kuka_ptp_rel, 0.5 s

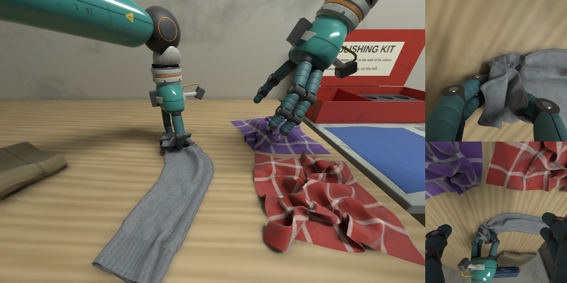R joints 62 49 -39 96 90 -84 -129, 483 -110 948, -1 48 -88, -100 0 1, 125, tips 0 -72 146, 12 71 146, -12 71 147. L joints 84 34 -79 70 -91 79 -101, 527 91 838, -6 -2 -100, -89 -45 7, 5, tips 0 14 146, 12 -7 148, -12 -8 147. Torso joints 480. Base. Head 0 33. Camera 197 0 1055, 84 0 -54, 0 -100 0

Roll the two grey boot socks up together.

R: GRIP(125.1)
L: PTP_REL {A1 0.16, A2 0.69, A3 -0.01, A4 1.54, A5 -0.65, A6 -0.46, A7 1.04}
L: GRIP(34.1)
L: SET_thumb({thumb_x 0.0, thumb_y 28.4, thumb_z 6.6})
L: SET_index({index_x 0.0, index_y -33.0, index_z 5.3})
L: SET_middle({middle_x 0.0, middle_y -29.4, middle_z 5.0})
